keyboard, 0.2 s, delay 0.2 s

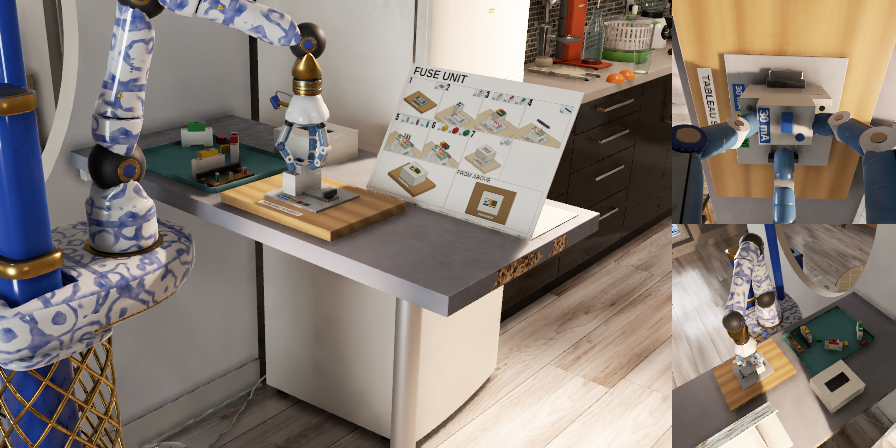R -56 519 1647, -1 100 1, 94 1 33, 37, tips 0 -31 147, 27 18 147, -14 8 142. Base. Camera 614, 0 37 93, 100 -1 0

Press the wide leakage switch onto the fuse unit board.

> z2 thumb 0 -5 1 index 6 3 1 middle -2 2 0
